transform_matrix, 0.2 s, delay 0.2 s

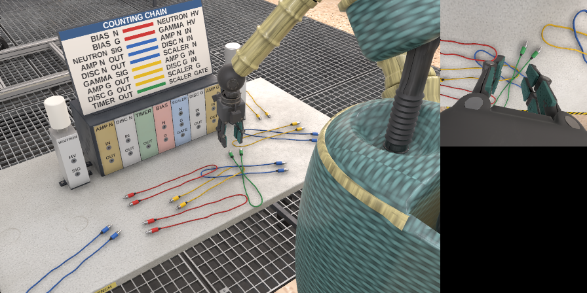R 676 -182 116, 5 -2 -100, -35 -94 0, 45. Camera -209 644 961, 61 -53 -59, -67 -74 -3
matrix: 0.937 -0.346 0.054 0.676 -0.346 -0.938 -0.018 -0.182 0.057 -0.002 -0.998 0.116; gripper: 0.045

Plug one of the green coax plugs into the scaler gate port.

matrix: 0.935 -0.350 0.060 0.685 -0.349 -0.937 -0.023 -0.201 0.064 0.001 -0.998 0.089
